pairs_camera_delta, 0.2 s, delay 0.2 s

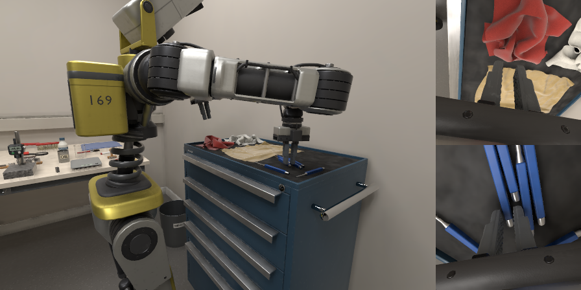R 252 55 729, 0 98 20, 99 -2 12, 15. L -54 -138 1012, 24 96 16, 77 -29 57, 16. Base. Camera 614, 0 -98 -20

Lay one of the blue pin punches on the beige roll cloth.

R: position x=+0 y=+5 z=+1 rotation rx=+0.0 ry=-0.1 rz=-0.1 | L: position x=+0 y=+0 z=+0 | base forward=+0 left=+0 turn_left=+0.0
